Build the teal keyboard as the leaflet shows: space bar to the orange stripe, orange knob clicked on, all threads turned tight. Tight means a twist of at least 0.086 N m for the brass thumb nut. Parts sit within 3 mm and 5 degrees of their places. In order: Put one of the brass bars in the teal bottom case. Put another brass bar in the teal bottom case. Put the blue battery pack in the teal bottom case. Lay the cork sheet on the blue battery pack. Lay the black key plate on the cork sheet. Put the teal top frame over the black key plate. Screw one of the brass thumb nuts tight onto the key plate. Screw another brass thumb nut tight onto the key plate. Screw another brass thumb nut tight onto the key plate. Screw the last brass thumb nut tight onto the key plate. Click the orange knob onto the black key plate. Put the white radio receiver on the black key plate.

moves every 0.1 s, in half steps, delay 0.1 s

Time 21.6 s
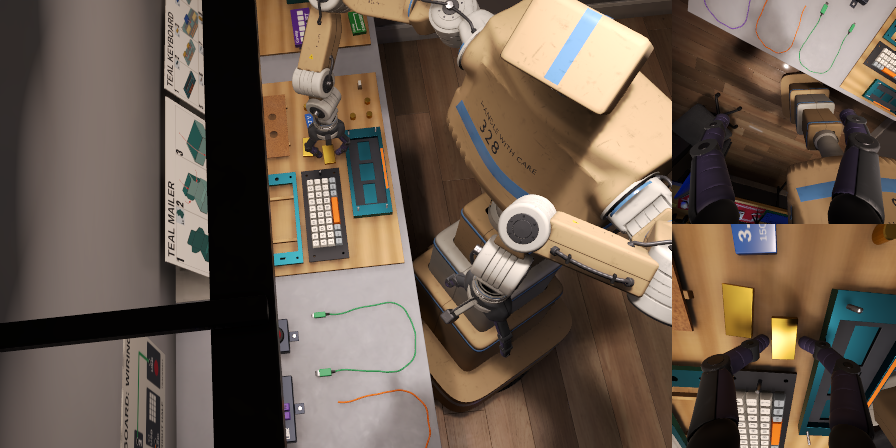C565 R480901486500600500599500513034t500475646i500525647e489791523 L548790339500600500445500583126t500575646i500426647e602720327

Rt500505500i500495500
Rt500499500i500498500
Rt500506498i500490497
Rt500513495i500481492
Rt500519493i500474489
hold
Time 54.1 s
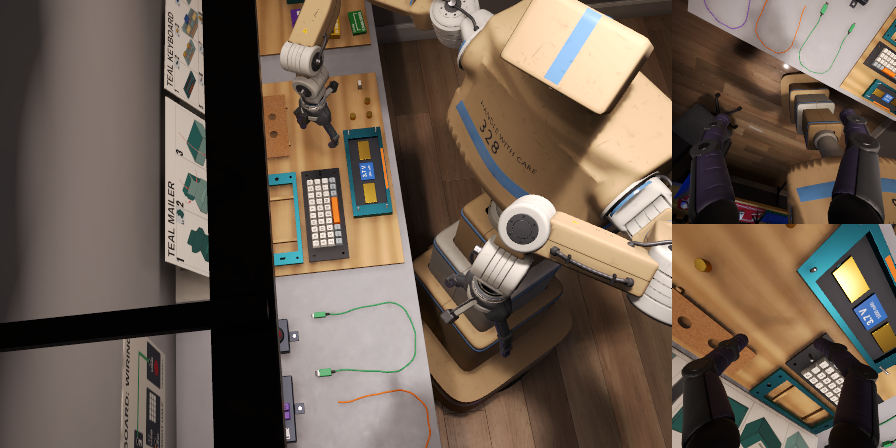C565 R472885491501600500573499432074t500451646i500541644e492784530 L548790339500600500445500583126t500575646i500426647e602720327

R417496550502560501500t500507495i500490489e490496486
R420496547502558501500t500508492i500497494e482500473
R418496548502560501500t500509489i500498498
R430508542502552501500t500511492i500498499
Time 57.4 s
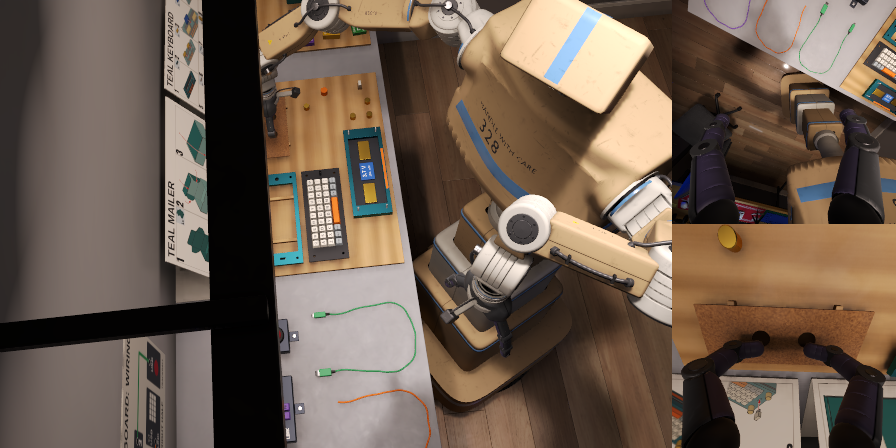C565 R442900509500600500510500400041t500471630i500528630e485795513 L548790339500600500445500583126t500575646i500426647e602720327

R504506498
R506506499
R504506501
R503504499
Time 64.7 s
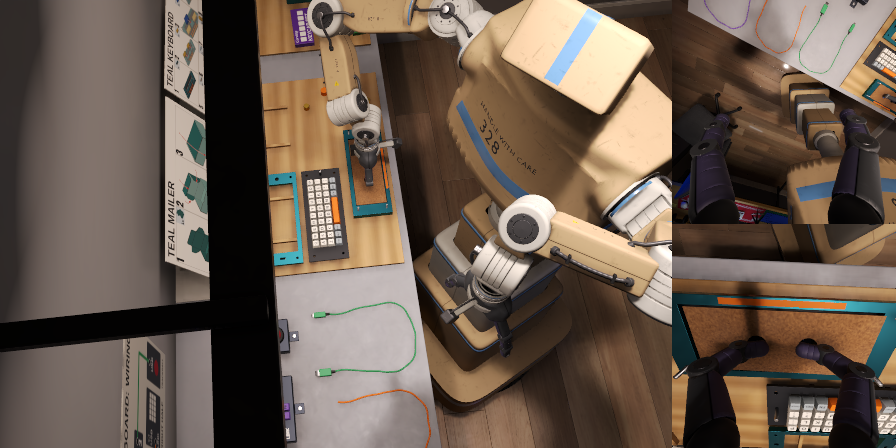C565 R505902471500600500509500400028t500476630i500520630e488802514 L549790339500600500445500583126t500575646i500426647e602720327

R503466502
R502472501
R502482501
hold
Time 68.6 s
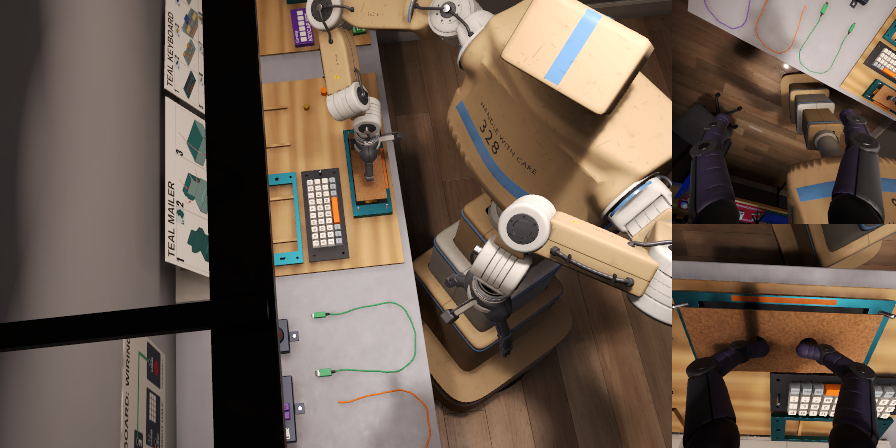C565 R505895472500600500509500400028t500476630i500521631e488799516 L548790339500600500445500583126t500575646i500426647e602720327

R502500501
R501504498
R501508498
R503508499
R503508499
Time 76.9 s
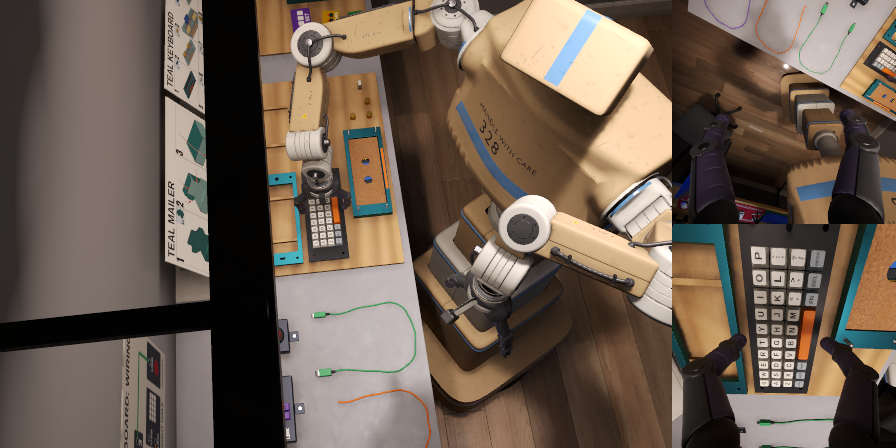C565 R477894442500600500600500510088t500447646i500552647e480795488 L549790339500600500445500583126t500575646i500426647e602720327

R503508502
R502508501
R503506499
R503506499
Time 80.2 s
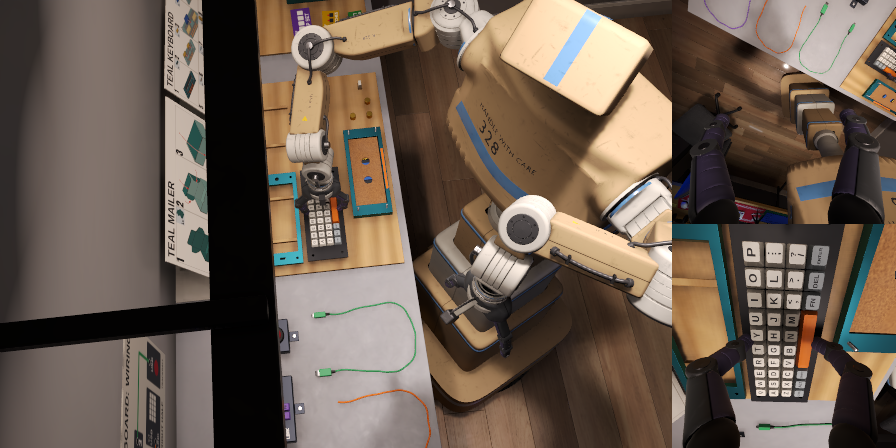C565 R477895442500600500600500510066t500456646i500539646e480796487 L548790339500600500445500583126t500575646i500426647e602720327

R514434519
R533446547
R548466574
R555484586
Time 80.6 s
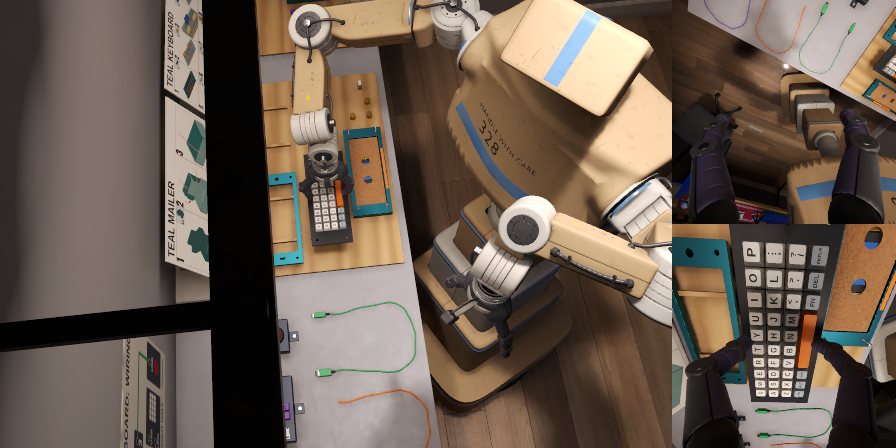C565 R482883449499600499600501510066t500456646i500539646e479790495 L549790339500600500445500583126t500575646i500426647e602720327

R557496590
R557502587
R548512572
R528526541e514506526
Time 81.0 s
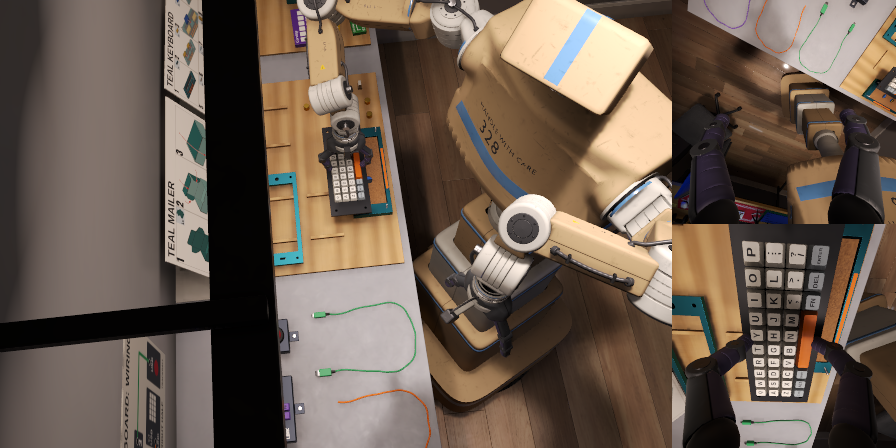C565 R494884468500600499600500510066t500456646i500539646e483789513 L549790339500600500445500583126t500575646i500426647e602720327

R511526515
hold
hold
R503496499
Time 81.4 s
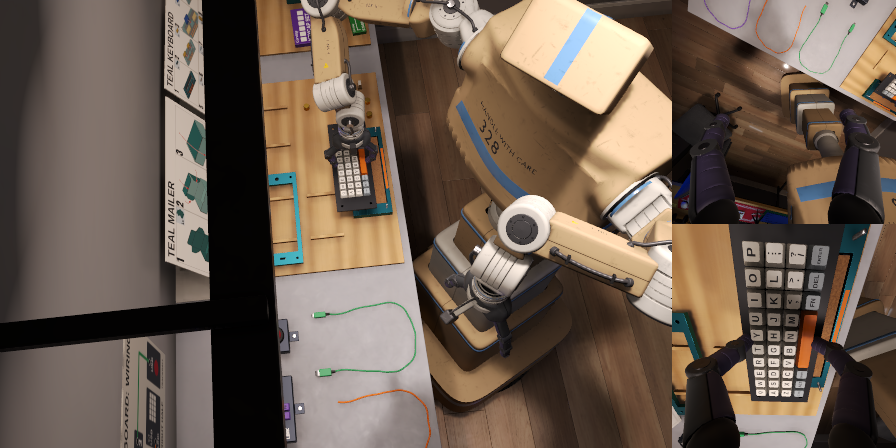C565 R496888472500600500600500510066t500456646i500539646e485790517 L548790339500600500445500583126t500575646i500426647e602720327

hold
hold
hold
hold
hold
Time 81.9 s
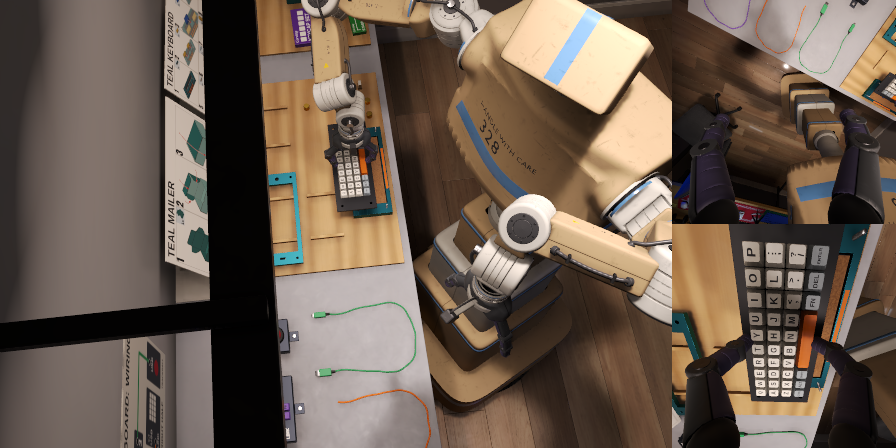C565 R496888472500600500600500510066t500456646i500539646e486790517 L548790339500600500445500583126t500575646i500426647e602720327

R506496499
R510496500
R513496502
R514496500
R514496500
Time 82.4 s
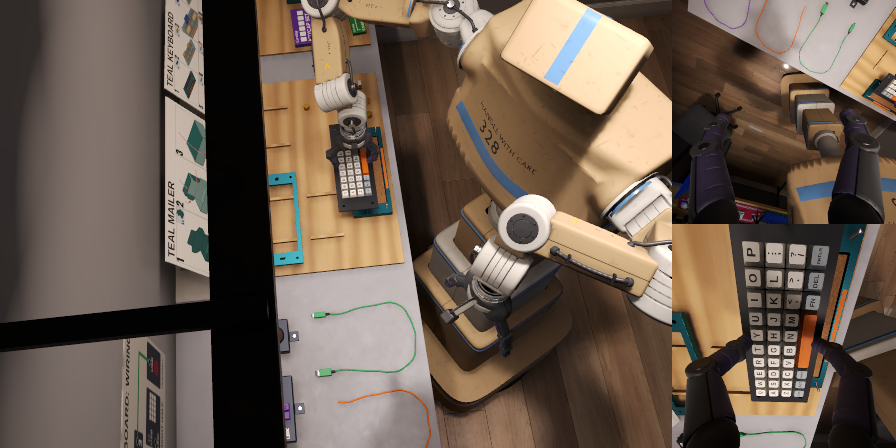C565 R497889472500600500600500510066t500456646i500539646e486791517 L548790339500600500445500583126t500575646i500426647e602720327

R513496499
R513498499
R514498500
R514496500501500498500
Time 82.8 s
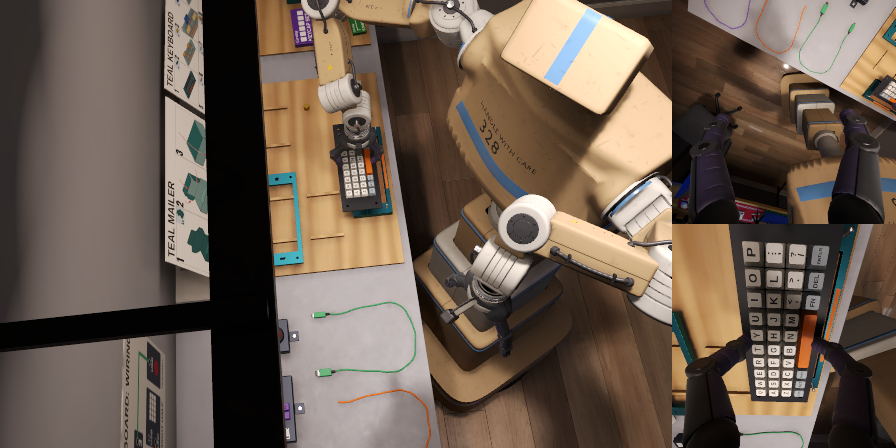C565 R499889472500600500600500510066t500456646i500539646e486792516 L548790339500600500445500583126t500575646i500426647e602720327

R513496502
R513496502
R514496500
R513498499
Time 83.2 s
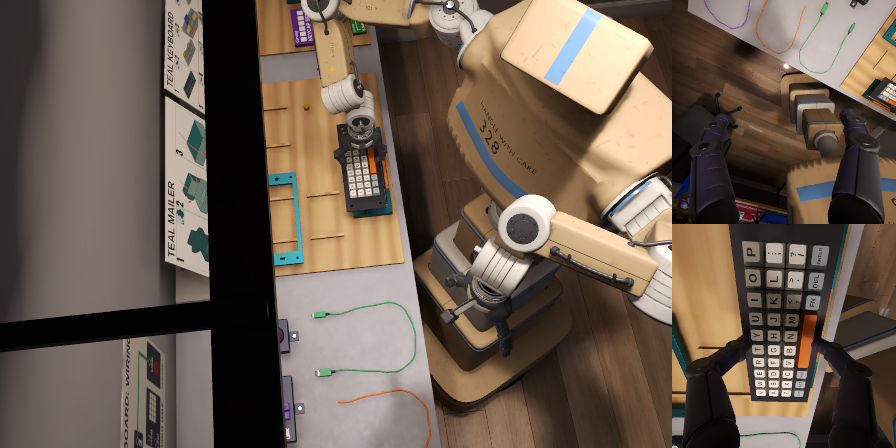C565 R502889472501600500600499510066t500456646i500539646e486792516 L548790339500600500445500583126t500575646i500426647e602720327

R514498500
R513496502
R512496501
R512500501
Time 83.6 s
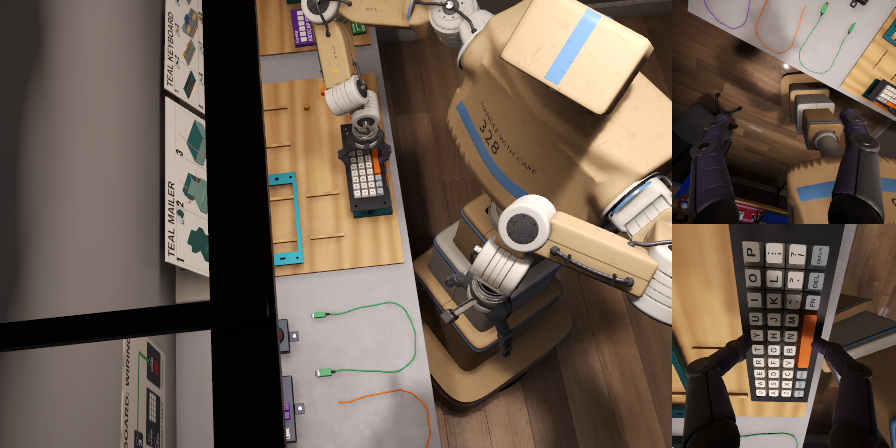C565 R504889472501600500600499510066t500456646i500539646e486793516 L548790339500600500445500583126t500575646i500426647e602720327

R510502500
R506504499
R503506499
R503506499500498500500
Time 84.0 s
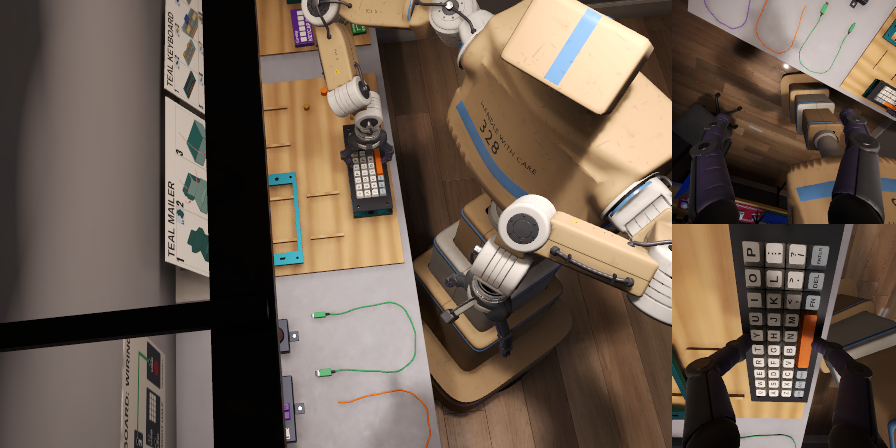C565 R506891472501600500600499509066t500456646i500539646e486794515 L548790339500600500445500583126t500575646i500426647e602720327

R503506499
R503508499
R503508499
R503506499
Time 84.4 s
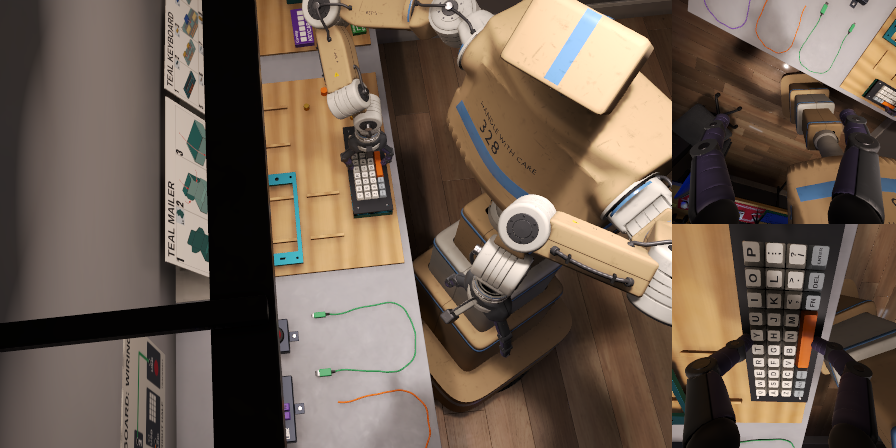C565 R506893472501600500599499510066t500456646i500539646e486796515 L548790339500600500445500583126t500575646i500426647e602720327

R502504501
R503502499
R503500499
hold
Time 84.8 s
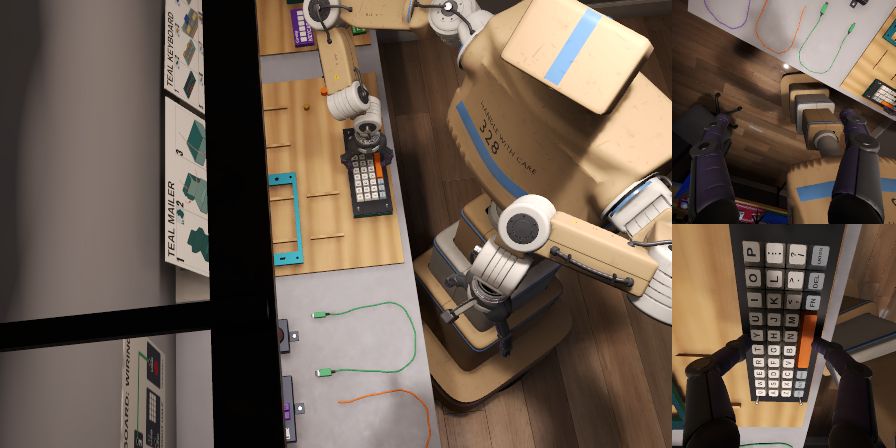C565 R506895472501600500599499510066t500456646i500539646e486797515 L548790339500600500445500583126t500575646i500426647e602720327

hold
Rt500518498i500474495
Rt500506500i500491499
Rt500499500i500501500
Rt500497500i500503500
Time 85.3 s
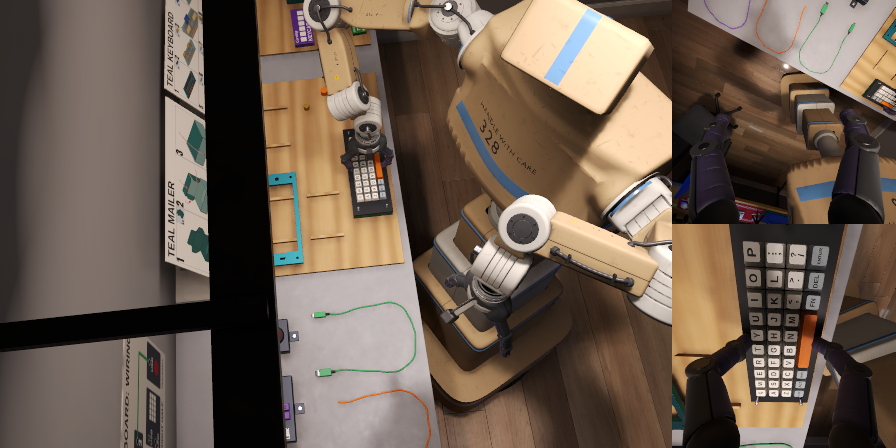C565 R506895472501600500599499510068t500455646i500540647e486797515 L548790339500600500445500583126t500575646i500426647e602720327

Rt500495500i500505500
R503498499t500485500i500519500
Rt500482500i500523500
Rt500487500i500518500
Rt500494500
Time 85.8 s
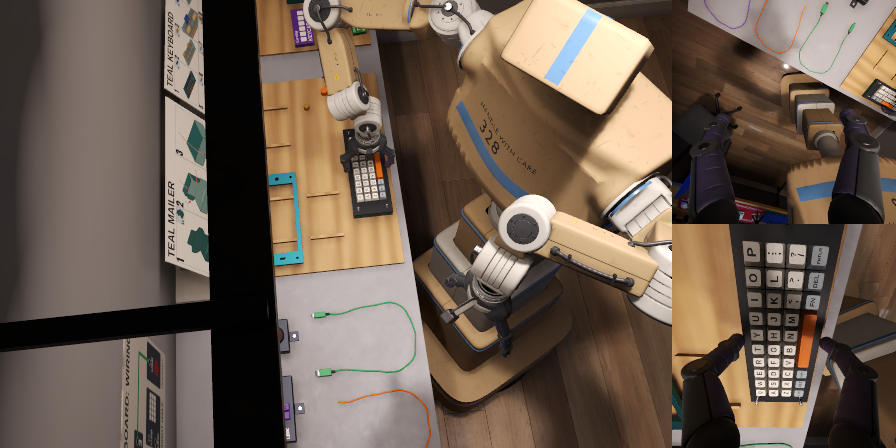C565 R506895472501600500599499510097t500442646i500555647e486797515 L548790339500600500445500583126t500575646i500426647e602720327

hold
hold
hold
hold
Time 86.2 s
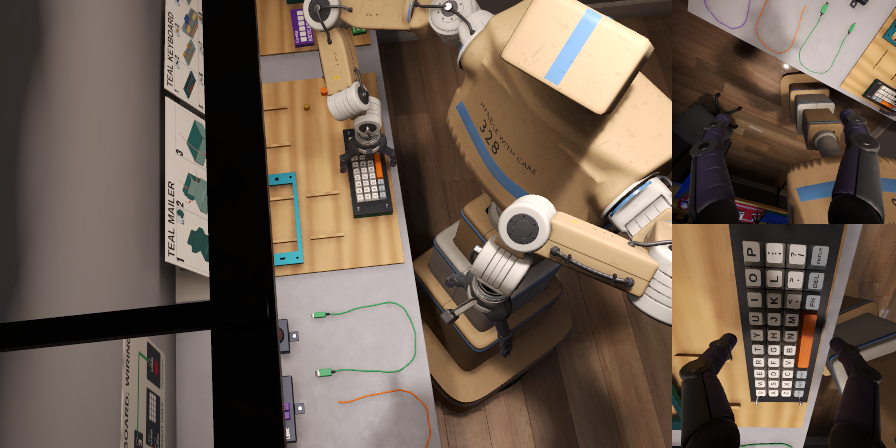C565 R506895472501600500599499510111t500436646i500563647e486797515 L548790339500600500445500583126t500575646i500426647e602720327

hold
R503494499
R502482501
R498468499501500503500
R487456491
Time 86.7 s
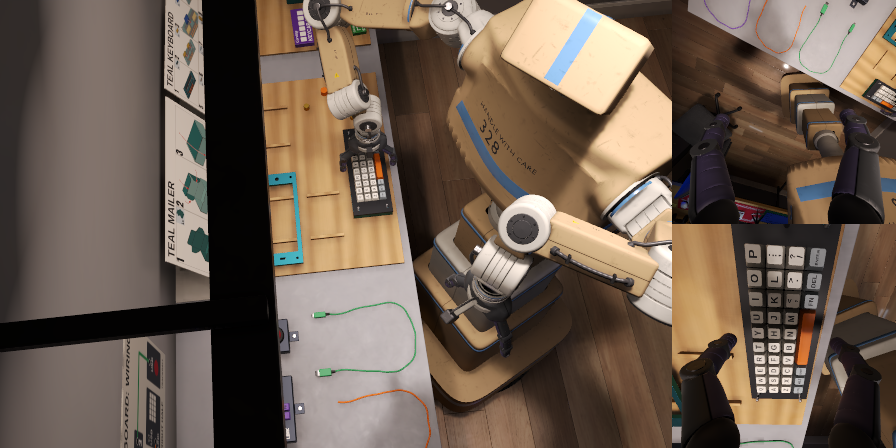C565 R506893473501600500599499510111t500436646i500564647e486796515 L548790339500600500445500583126t500575646i500426647e602720327

R470448480
R443464463
R420486450e480482462
R409496445500502500500e480484452
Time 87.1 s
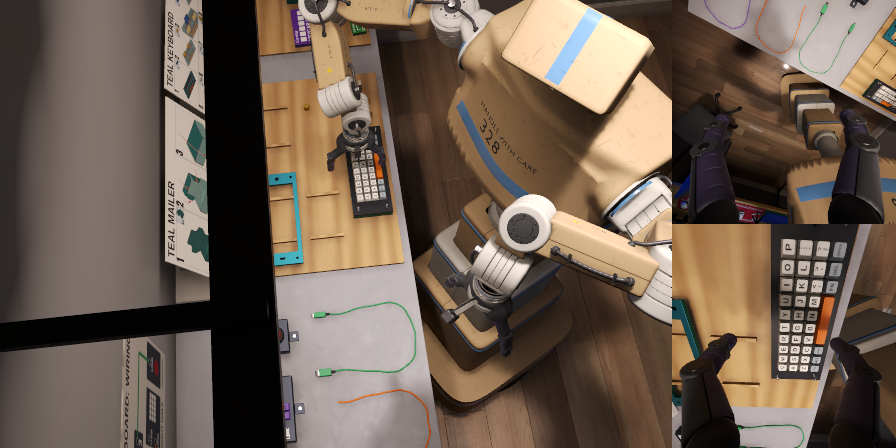C565 R496885467500600500599500510111t500436646i500564647e484791513 L549790339500600500445500583126t500575646i500426647e602720327

R408496444
R410496443
R409496442
R408496444499500502500
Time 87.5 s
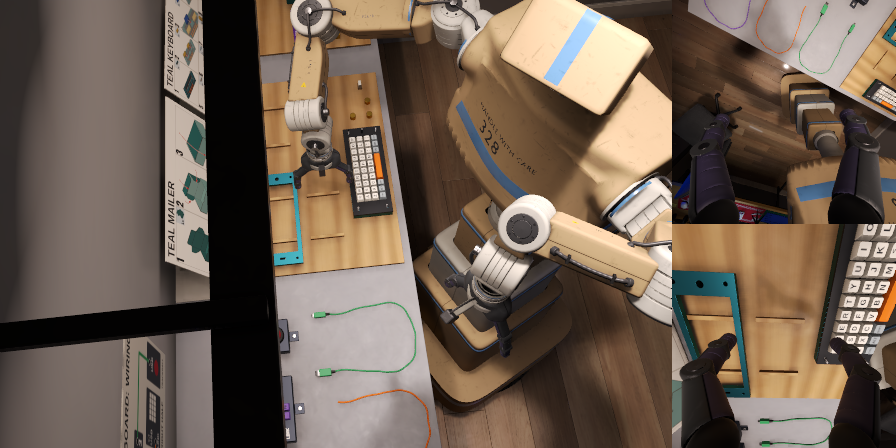C565 R475885454501600500600499510111t500436646i500564647e480789502 L548790339500600500445500583126t500575646i500426647e602720327

R409498445
R411502446
R419510452
R447524468
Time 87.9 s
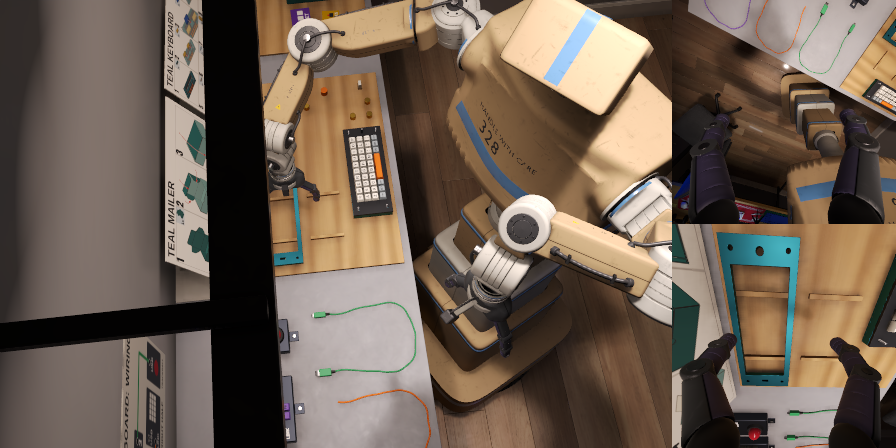C565 R455886442501600500600499510111t500436646i500564647e478789485 L548790339500600500445500583126t500575646i500426647e602720327

R477534484
R495522497
hold
hold
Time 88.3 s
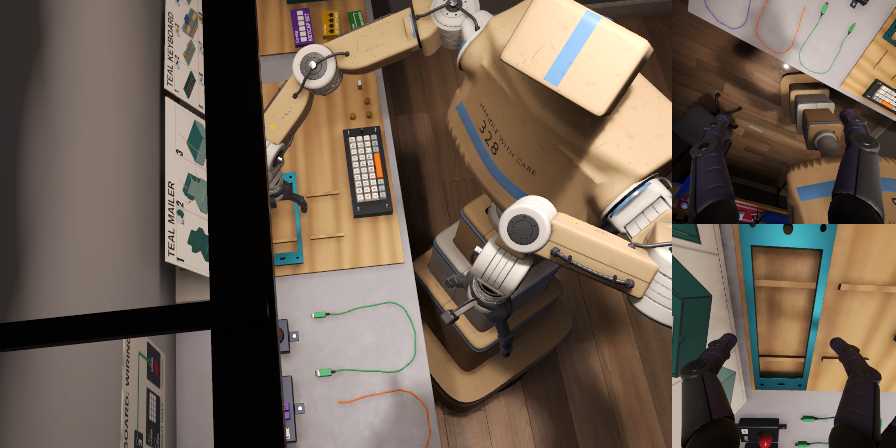C565 R449892439501600500600499510111t500436646i500564647e481793473 L549790339500600500445500583126t500575646i500426647e602720327

hold
R503498502
hold
R505498503
hold
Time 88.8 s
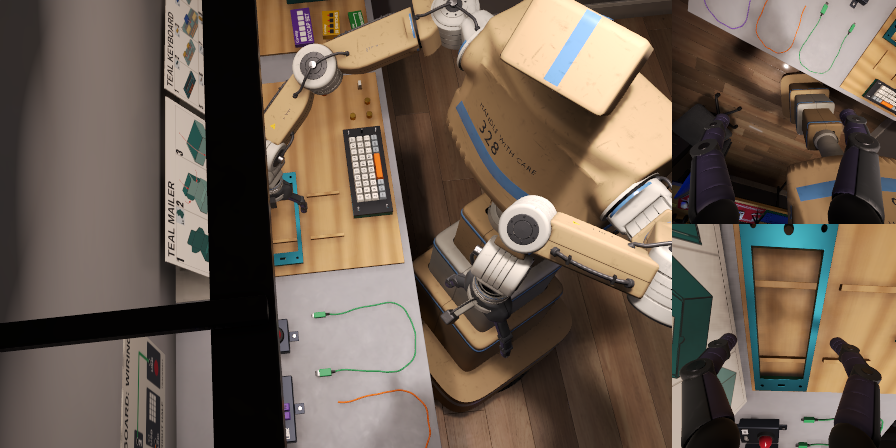C565 R449892439500600500600500510111t500436646i500564647e481793473 L549790339500600500445500583126t500575646i500426647e602720327

R505498503
hold
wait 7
R504494501
hold
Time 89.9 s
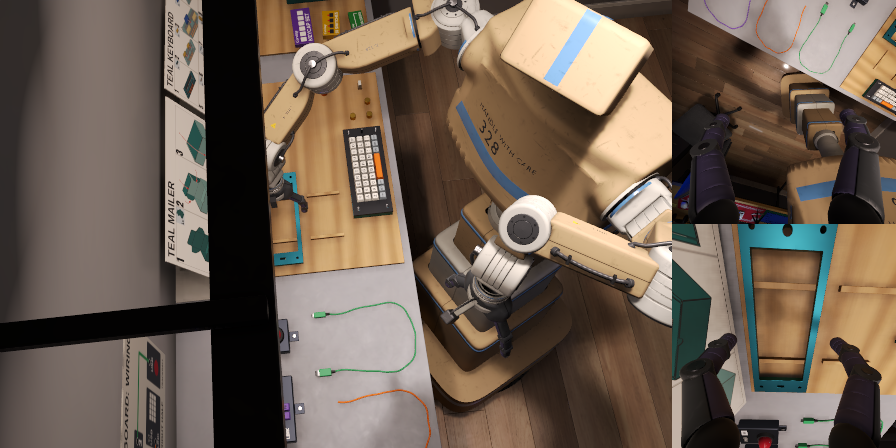C565 R449892439500600500600500510111t500436646i500564647e481793473 L549790339500600500445500583126t500575646i500426647e602720327

hold
hold
R503498499
R503502499
R503506502
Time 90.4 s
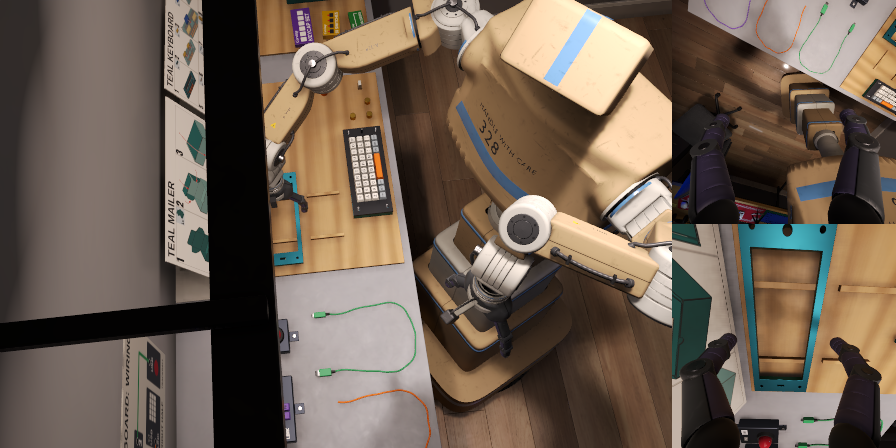C565 R449892439500600500600500510111t500436646i500564647e481793473 L549790339500600500445500583126t500575646i500426647e602720327

R503508502
R504506501
R504506501
R503506502
